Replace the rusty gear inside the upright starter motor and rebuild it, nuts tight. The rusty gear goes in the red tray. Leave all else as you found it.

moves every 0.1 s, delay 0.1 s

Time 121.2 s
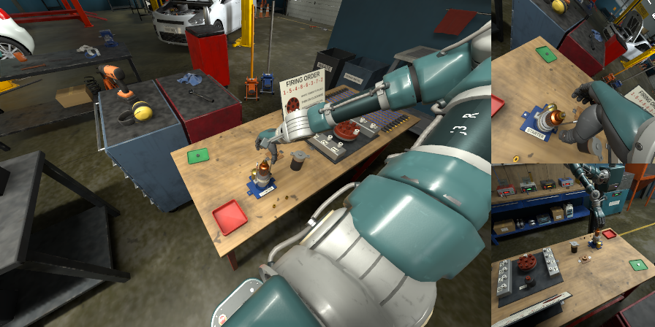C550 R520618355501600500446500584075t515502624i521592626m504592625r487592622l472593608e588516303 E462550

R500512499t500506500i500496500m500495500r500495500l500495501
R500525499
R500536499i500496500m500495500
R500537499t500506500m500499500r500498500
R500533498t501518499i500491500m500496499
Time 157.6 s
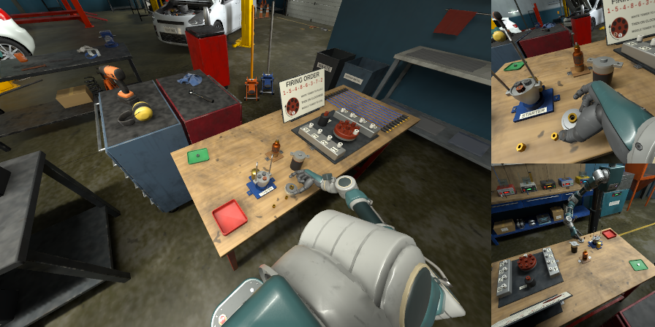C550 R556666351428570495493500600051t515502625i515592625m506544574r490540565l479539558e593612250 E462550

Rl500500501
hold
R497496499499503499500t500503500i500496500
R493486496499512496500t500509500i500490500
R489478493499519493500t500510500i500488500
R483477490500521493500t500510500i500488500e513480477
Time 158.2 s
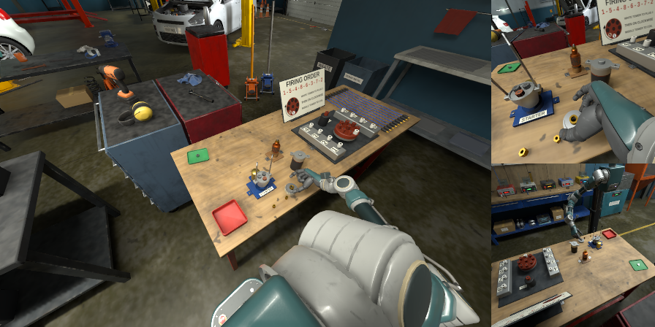C550 R555663350431572502504501600042t515507625i515585625m506544574r490540566l479539560e595610247 E462550

R479480491499519494500t500509500i500488500e493504477
R478484493499518495500t500509500i500488500e471529475
R480485494498518494500t500509500i500495500
R480487493498519493500t500509500i500494500
R474487491496523492500t500501499i500496499
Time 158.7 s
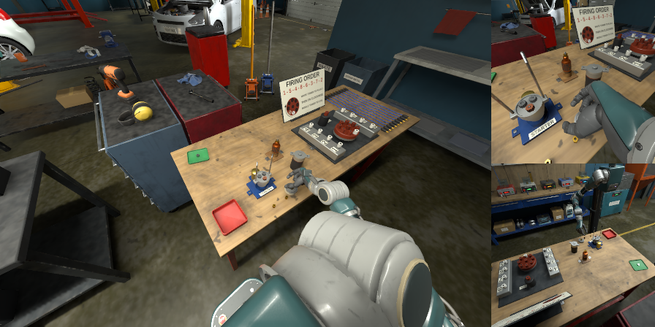C550 R547653348443580521536501593021t515521625i515570626m506544574r490540566l479539560e589614235 E462550

R467488489494528491500t500505498i501489498m500500499r500500499l500500499e426546497
R462487488493531490500t500504500i500499500m500500501r499500500l501500500e432537510
R461488489492531491500t500506499i500497499m500499500r500500499e452526525
R465490491493528492500t501510498i501493498m500500497r500500497l500500498e471518536
R478494495495518495500t500499500i500502500m500501500r500500501l500500501e486510529
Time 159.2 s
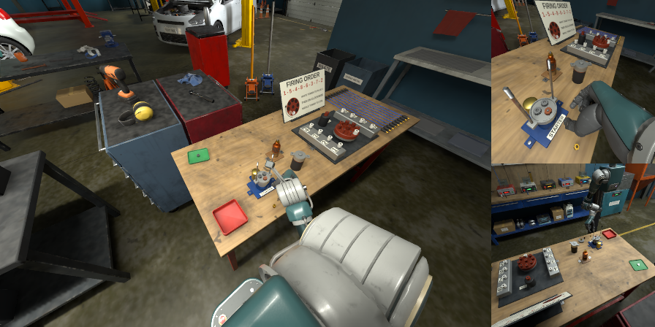C550 R532646343469588535576501565010t515528624i516563624m506543574r490540565l479539559e559633236 E462550

Rt500503500i500498500m500501500r500500501l500500499e496504515
R499501498t499496502i499507502m500500502l500500501
hold
Ri499504501
hold
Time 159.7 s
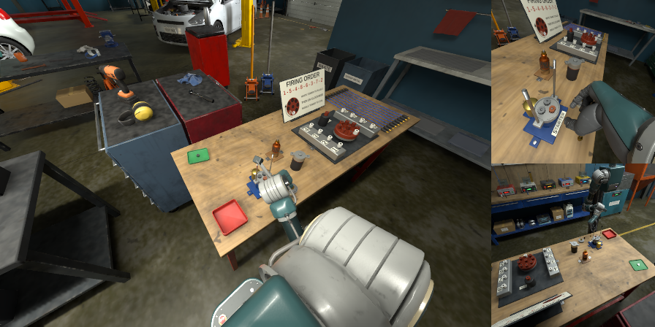C550 R528645342476590535583501556012t515528625i515566625m506544574r490540566l478539559e554635243 E462550

R498500501
R493501510500501499500e507500519
R488503521500502499500e511500535
R486508527500503499500e504501537
R487512525e494502527
R490513514e496501514
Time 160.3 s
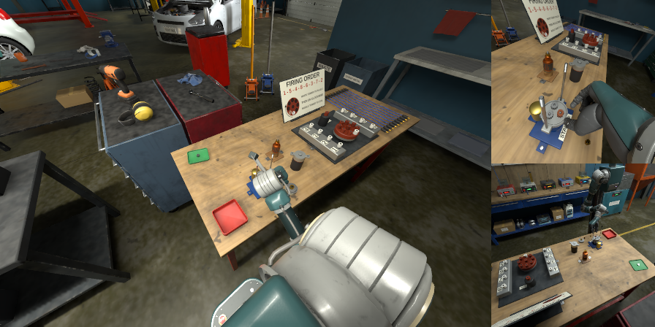C550 R525647349477591535584500554012t515527625i515566625m506544574r490540566l478539559e557635253 E462550

R495512504e504499505
R500511498e507498499
R501510498e505499498
Re502499498
R499503499500501500500
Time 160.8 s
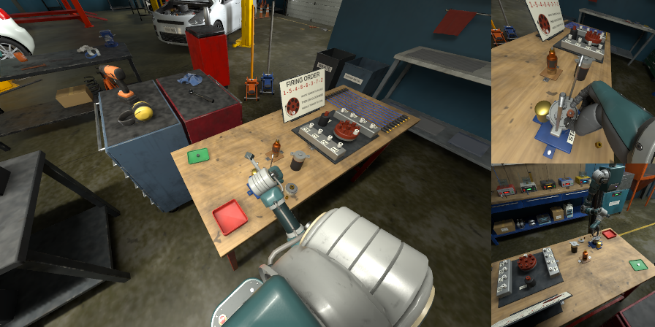C550 R523653353478591536584500554012t515528625i515566625m506544574r490540566l478539559e557635256 E462550

hold
Rt499499500
hold
R499503499
R499504499500499499500t498499500
R499505500
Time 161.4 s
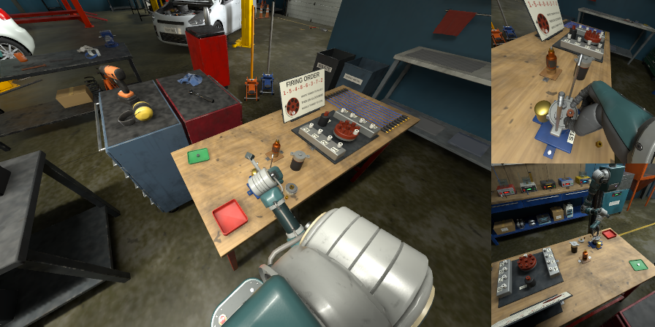C550 R523653353477591536585500553012t516528624i515566625m506544574r490540566l478539559e557635256 E462550

R499505500
Rt497498500
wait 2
Rt498503500i500495500
Rt499503500
hold
Rt499504500i501494500
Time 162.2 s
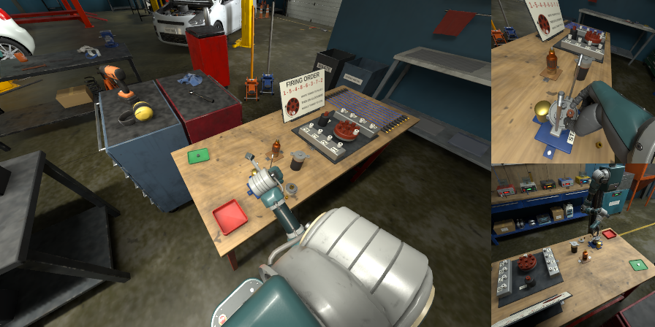C550 R523653353477590536584500554011t516528624i515564626m506544574r490540566l478539559e557635256 E462550

Rt499504500i501495500
Ri501494500
Rt499505500i500498499
Rt498502499i500496498
Rt499507498i501492497m500500499r500500499l500500499
Rt499510497i502487496m500500497r500500497l501500497
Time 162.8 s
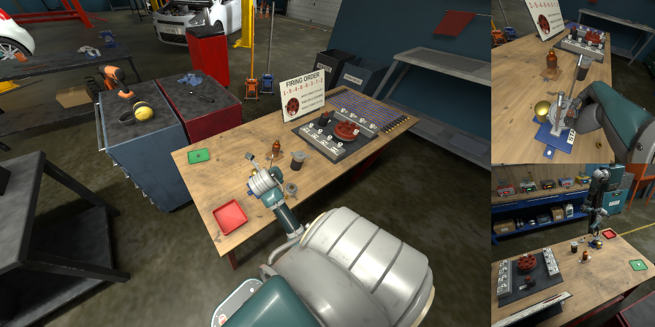C550 R523653353477590536584500554006t517530625i516560626m506544574r490540566l478539559e557635256 E462550

R499504499t499511497i502487496
R498502499m500500497r500500497
R498499499m500500497r500500497l501501498
R498496499m500500497l501501498
R498493499m500500497r500500497l500500498
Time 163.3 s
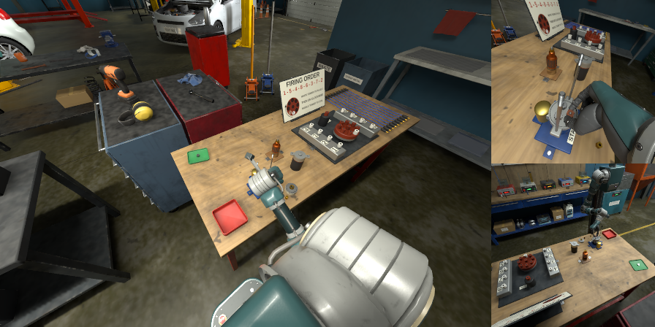C550 R523653353478591536584500554005t517531624i516558625m506544570r490540562l479539556e557635256 E462550

R499490498t501507498i502492497m500500497r500500497l500500498
R502488494t502504499i501495498m500500497l500500498
R506486487r500501499l500501499
R512487479i500495499r500502500e515495485
R516490472m500500501e519493476
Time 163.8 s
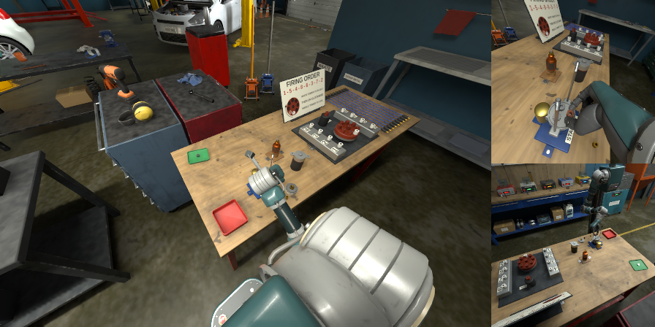C550 R524648351478591536584499554006t516530624i516558625m507544566r490540559l479540553e557635255 E462550

R515494475e517493477
R508498485
hold
hold
hold
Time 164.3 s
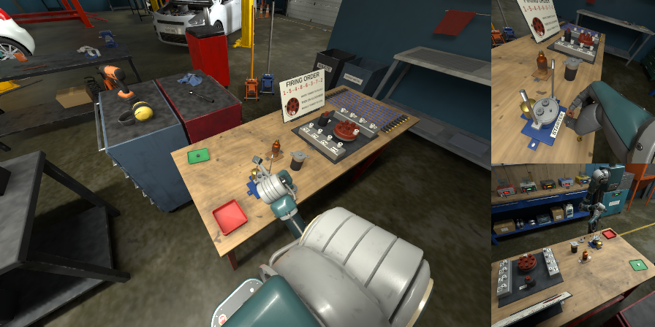C550 R529646342478591536584499554006t516530624i516558626m507544567r490542559l479541553e563633248 E462550

R486501494
R472503487e487505500
R457505481e489505506
R451508477e488505509
R448510476e487505514
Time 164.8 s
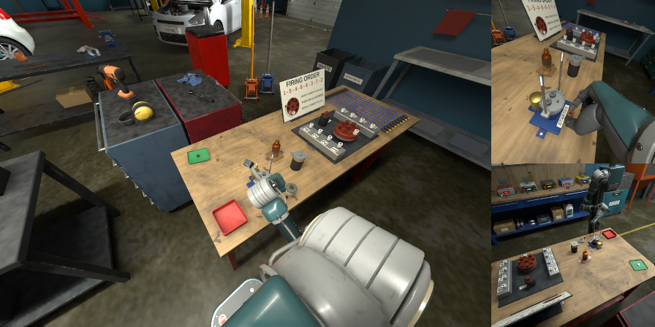C550 R520647339478591536584499554006t516530624i516558626m507544567r490542559l479541553e559634248 E462550

R447511475l500500501e479507510
R447512476t501506499e471507504
R447515476t501505499e465507496
R449519477e466506493
R455522478499500500500e470504492
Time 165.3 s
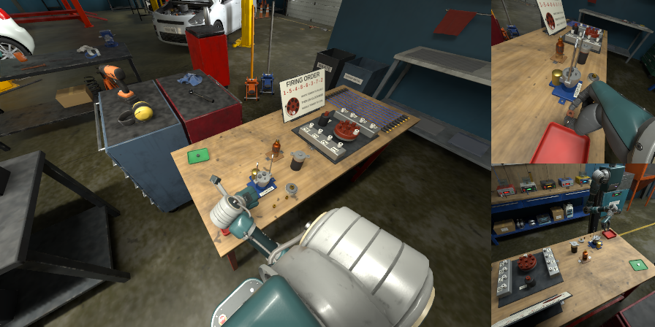C550 R493652327478591536585499553006t516530624i516558626m507544567r490542559l478541554e547638251 E462550

R468526484
R482527491t501506499i501494498
R494519496
hold
Rt501505499i501495499
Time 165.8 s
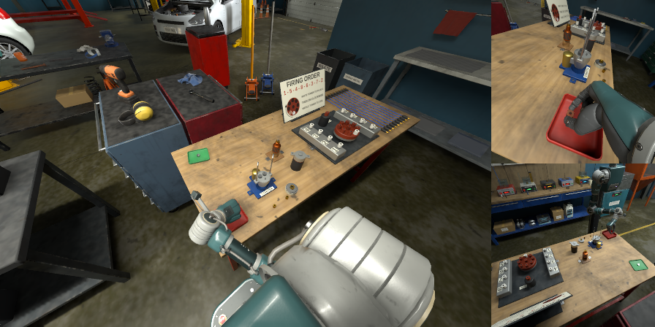C550 R479663321478591536585499553006t516530624i516558626m507544567r490542559l478541554e539639248 E462550

hold
hold
R500509499500500501500
R501518500
R501521500
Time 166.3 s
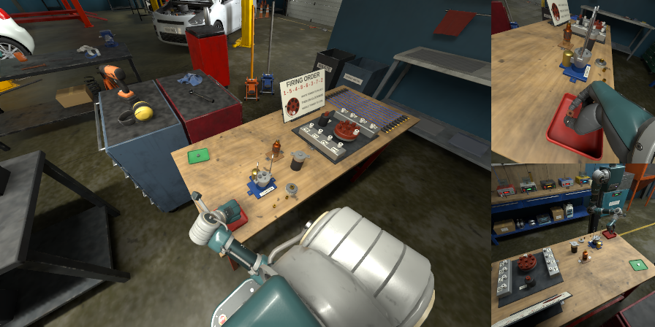C550 R479664321477591536585500553006t516530624i516558626m507544567r490542559l478541554e539639247 E462550

R501516499
R500511498
R500508499
R500504499e503500503
R500503499
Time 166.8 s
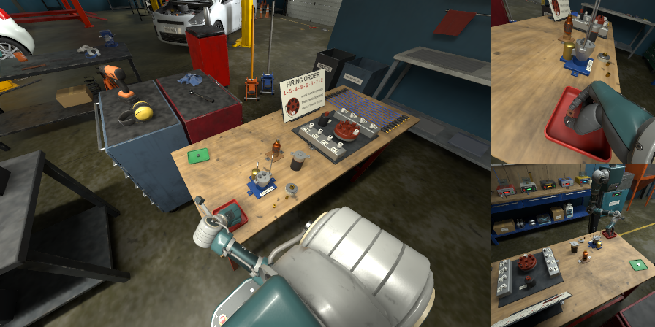C550 R479672321477590536584500554006t517530624i516558626m507544567r490542559l478541554e540639246 E462550

Rt500507498i500493498
Rt501509497i501493497m500500498r499500499l500500499
Rt501510497i501492497r499501498l500501498
Rt500505499i500496499m500500499r500500499l500500499
Rt500499500i500500501m500500501r501500501l500500501
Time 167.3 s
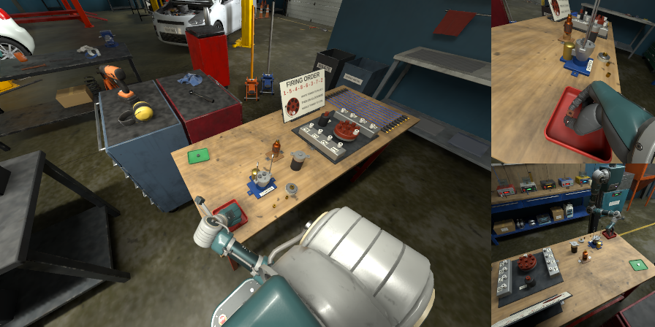C550 R479672321477590536584500553005t517530624i516558625m507544565r490542558l478541553e541639247 E462550

Ri500501500
Rt500498500i500502500r500500501
Rt500498500i500504500
Rt500497500i500504500
Rt499491500i499514500m500500502r500500502l501499502
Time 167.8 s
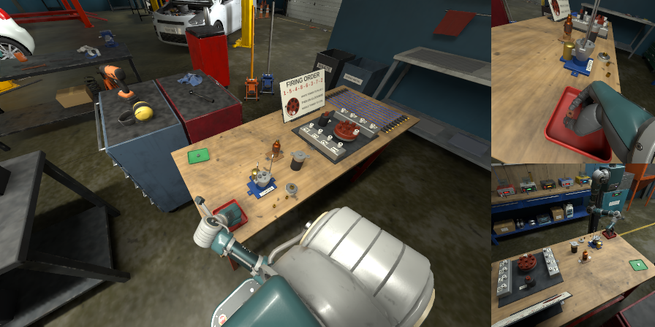C550 R479672321477590536584500554008t517528624i516558625m507544566r490542559l478541554e540639247 E462550

Rt498490500i498515500m500501503r500499505l501498503
Rt497490501i498515500m500501504l501499504
Rt496492501i498511500r500498503l500499504
R500499499t497500500i499504500m499499505r500499503
R499495498t498506500i500496500
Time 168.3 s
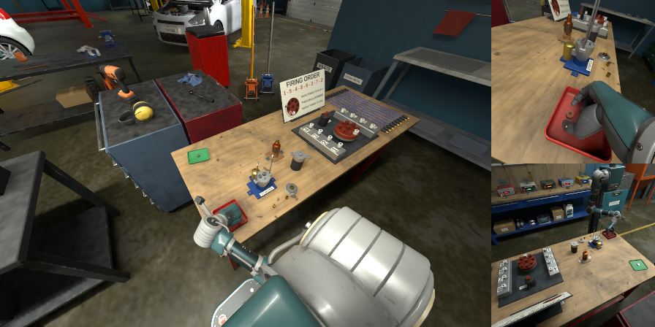C550 R479672321477590536585500553024t517521624i515573625m507545570r490541564l479539558e541639247 E462550

R499487498t499512498i501489499m500499500r500501499l500501498
R499480499t501514498i502486498m500500497r500500497l501501497
R497474504500499500500t501510498m500500497
R492469512500496500500t500495501i500503501m500500503r500500502l500499502
R485468524500494500500t500491502i499507502m500499503r500500502e486502527
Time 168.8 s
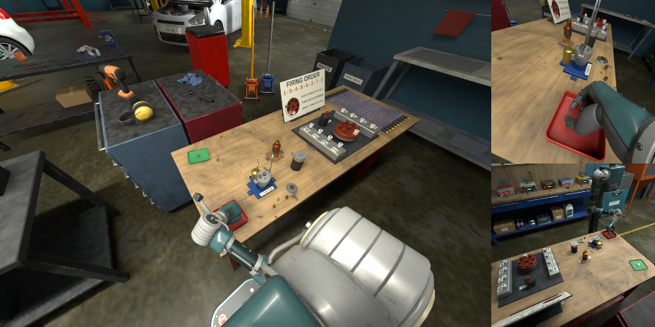C550 R479665322477591535584501554004t516533623i516562623m506544570r491540563l479540557e539639248 E462550

R480473536500493500500m500500502l500500502e481501536
R476479544500493500500m500500501r500500501l500500501e477499541
R474483546500492500500e475497540
R473485547501492500500e476494540
R474487546501492500500e479491541
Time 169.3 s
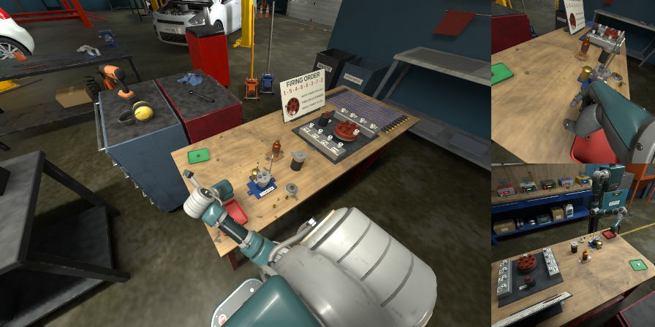C550 R469653339473591532577501564016t515525625i515569625m506543574r491540566l478539559e529639264 E462550

R474488547500492501500e488486551
R474489547500492501500e496480561
R475490548500492501500e496477559
R475491548500493501500e491475550
R474492547500492501500e484475540
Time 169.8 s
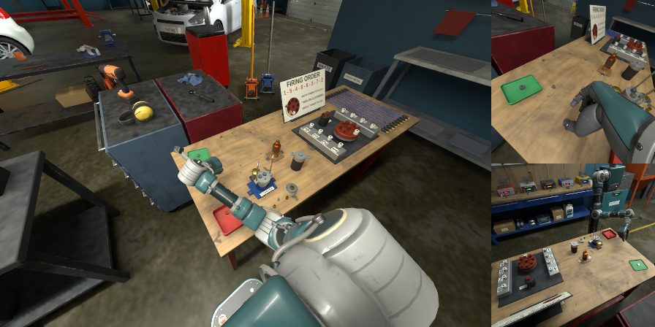C550 R456647363469591528567500574017t515524625i515569625m506543574r491540566l478539560e523631289 E462550

R473491547500492500500e479475533
R473493546500492500500e476475529
R473493547501492501500e474472527
R474494547501492501500e473469526
R474494547500492501500
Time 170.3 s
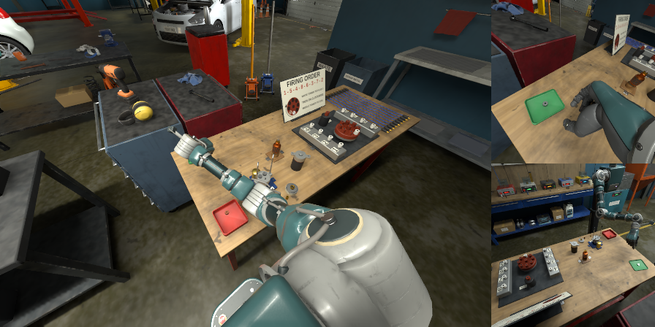C550 R442644387465591523557501582017t515524625i515569625m506543574r491540566l478539560e513618306 E462550

R476496542500493501500
R479496535501494501500
R486498522501496501500
R493498509
hold
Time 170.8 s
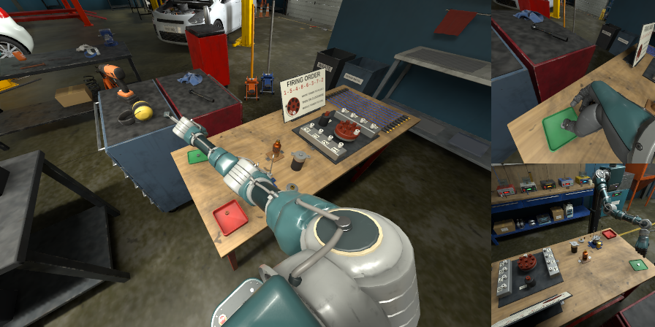C550 R431641406462591519547501588017t515524625i515569625m506543574r491540566l478539560e500601316 E462550

hold
hold
hold
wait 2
R500499497
hold
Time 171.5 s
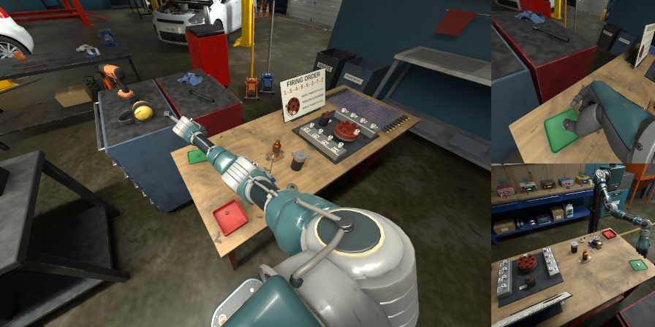C550 R431642407462590519546501589017t515524625i515569625m506543574r491540566l478539560e499601316 E462550

hold
hold
R500501498
R500507498e498504501
R500515498e498512501
R500523498e498519501
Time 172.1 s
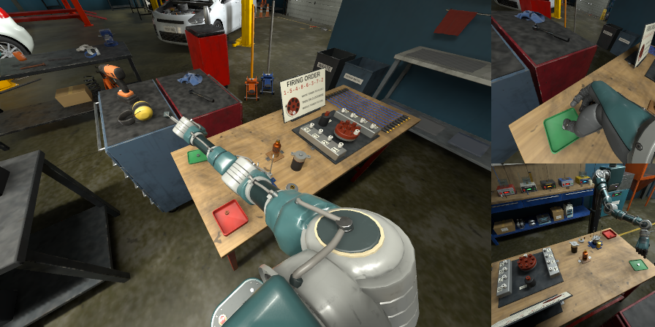C550 R431642407462590519546501589017t515524625i515569625m506543574r491540566l478539560e499601316 E462550

R500526499e497520501
R500525498e497520501
R500521498e498519501
R500519498e498519501
R501519498e498520501
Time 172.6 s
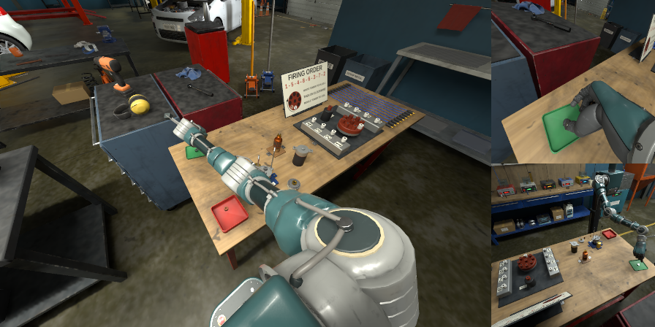C550 R431644407462590519546501589017t515524625i515569625m506543574r491540566l478539560e499601316 E462550

R500520498e498519501
R500520498e498519501
R500517498e498519501
R501511499e499516502
R500504498
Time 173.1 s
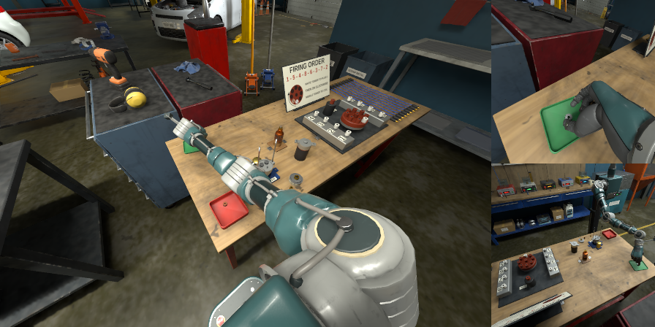C550 R431643407462590519546501589017t515524625i515569625m506543574r491540566l478539560e499601316 E462550

hold
R500498498
hold
hold
R500504498500500499500t500502500i500498500
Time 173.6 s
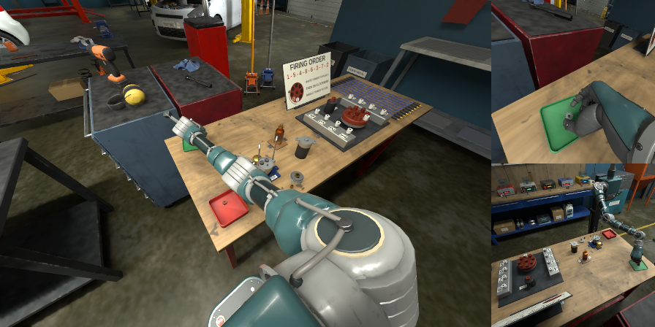C550 R431642407462590519546501589017t515524625i515569625m506543574r491540566l478539560e499601316 E462550

R500508497t500505499i500497499
R500510497501500499500t500502500i500498500
R500509498
R501508498
R500506498
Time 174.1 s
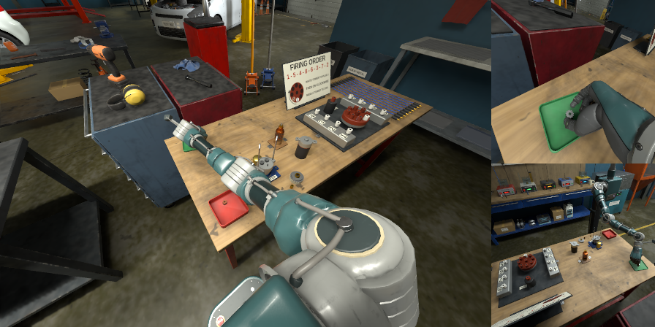C550 R431646407463591520546500589013t516527624i516567625m506543574r491540566l478539560e498601316 E462550

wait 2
Rt499499500
Ri499500500
hold
Rt500504500i500495500
hold
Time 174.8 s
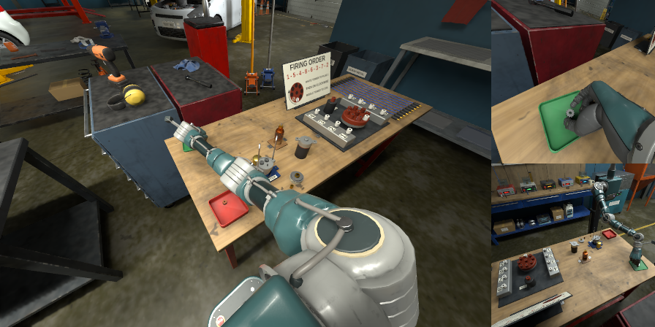C550 R430647407463591520546500589013t515527624i515567625m506543574r491540566l478539560e498601316 E462550

Rt500505500
Rt499504500i500494500
Rt499505500
Rt499505500i500495500
R501502498t500503499i501496499
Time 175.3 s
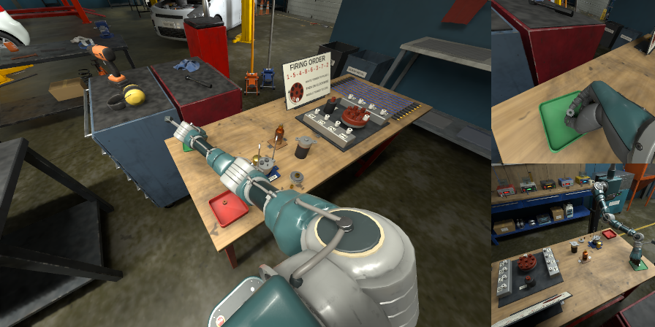C550 R430647407463591520546499589006t516531625i515561626m506543574r491540566l478539560e498601316 E462550

Rt500507497i501492497m500500499r499500499l501501499
Rt500511496i502488496m500500497r500500497l501500497
Rt500512496i502489496
R501500498m500500497r500500497l501500497
R501499498m500500497r500500497l501500497
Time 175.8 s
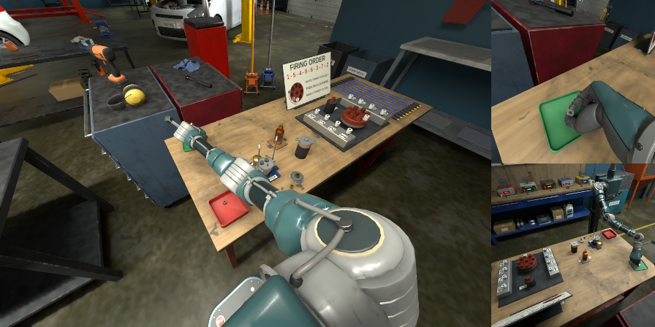C550 R430647407463591520546499589004t516532624i516559625m506543571r491540563l479539557e498601316 E462550

R501495498m500500497
R500491498t500508498i501493498m500500497r500500497l500500498
R500486498t500505499i500496499m500500497l500501498
R500484498m500500497r499501498l500501499
R500486499m500501498
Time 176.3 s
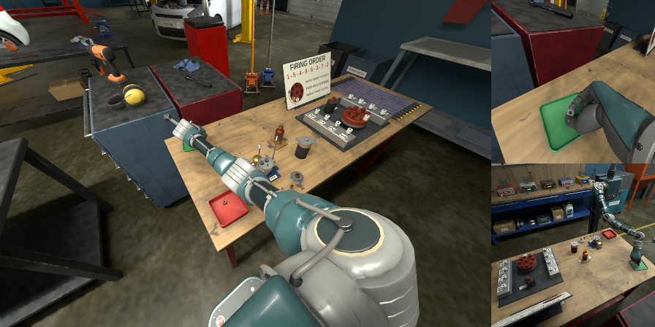C550 R431643406463591520546500589005t515532624i516560626m506544567r491540559l479540553e498601316 E462550

R500492499r499502500l500501500
hold
Rm500500501
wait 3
R500498498
hold
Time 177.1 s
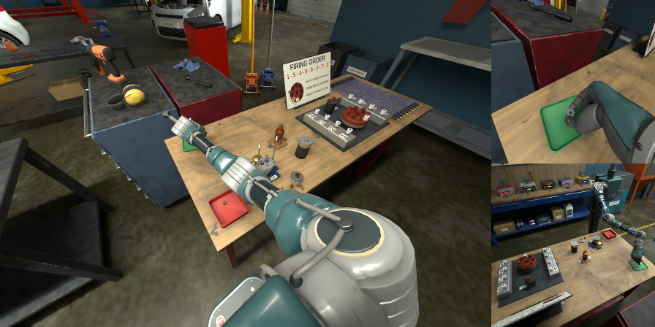C550 R431641407463591520546500589005t515532624i516560626m507544566r490542559l479541553e499601316 E462550

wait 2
R501497499
R501491499e499490501
R500483498e499481501
R500475498e499474501
R500470498e499473501
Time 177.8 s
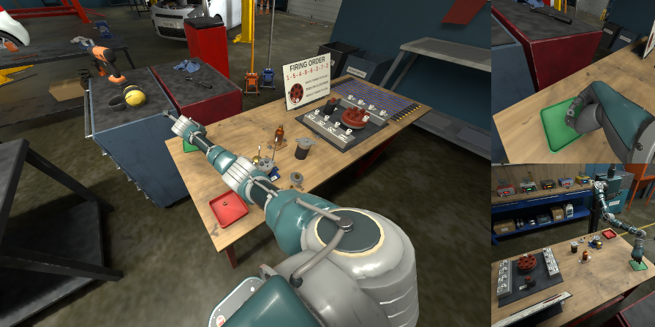C550 R431640406463591520546500589005t515532624i516560626m507544566r490542559l479541553e499601316 E462550

R501471498e498474501
R500474498e498474501
R500477498e498475501
R500477499t502505499l500500501e498475501
R501478498e498476501
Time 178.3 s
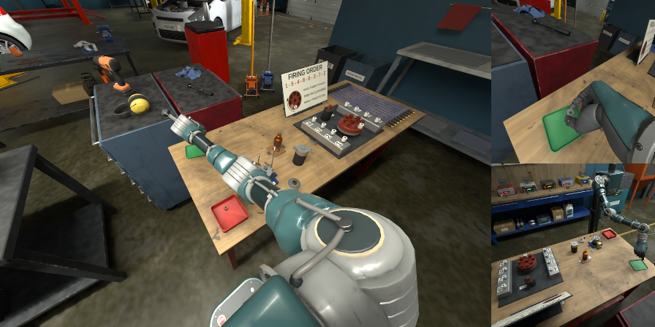C550 R431639406463591520546500589005t515532624i516560626m507544566r490542559l479541553e499601316 E462550

R500479498e498475500
R500483498e497475500
R500490498e497483500
hold
hold
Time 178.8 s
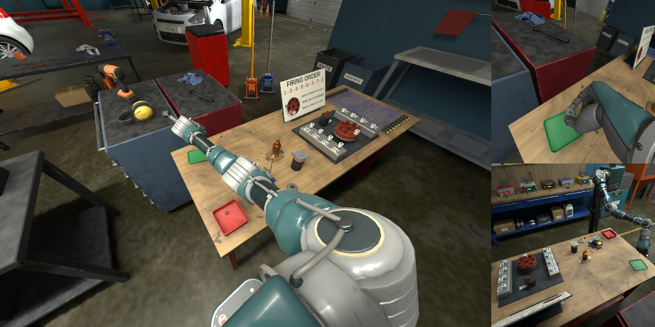C550 R431641407463591520546500589005t517532624i516560626m507544566r490542559l478541554e499601316 E462550

Rt499505499
hold
hold
R501484497500501500500
R504469496500502500500
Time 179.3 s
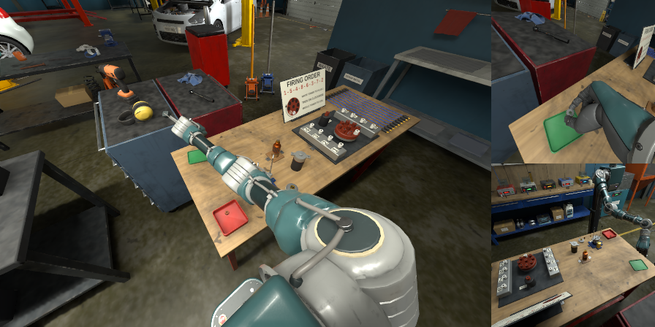C550 R431641406463591520546500589005t516532625i516560626m507544566r490542559l478541554e499601316 E462550

R510453492500504500500t500506498i501494498
R517450487500505500500i501495498
R524450481500505500500i501494498
R531455476500505499500t501507498i501493498l501500499
R537461472500505499500t501508498i501492498m500500499r500500499
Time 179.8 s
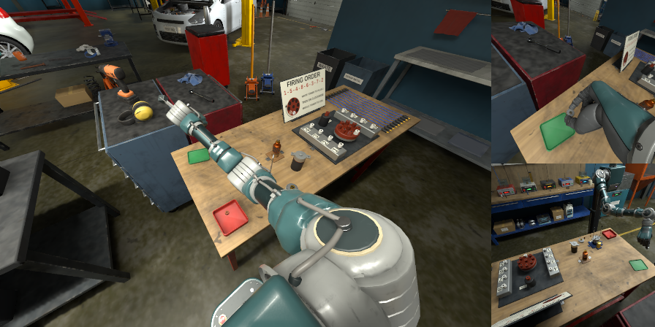C550 R437621402464590522552500585005t516532624i516560625m507544566r490542559l478541554e504602317 E462550

R541467470500506499500t501509498i501491498m500500498r500501498l500500498e527512501
R544474469500506499500t501510497i502490497m500500497r500501498
R546478468500506499500t501511497i502489496r500501498l500501498
R547483467499505500500
R547487466499505500500
